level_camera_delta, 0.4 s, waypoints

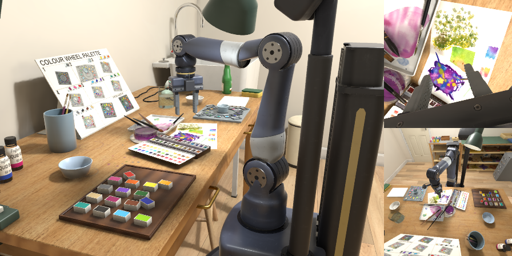R -22 319 1150, 1 100 0, 94 -1 35, 55. Base. Camera 402, 0 32 95, 100 1 0

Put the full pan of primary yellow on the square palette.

R444500358499467500500 B500500500
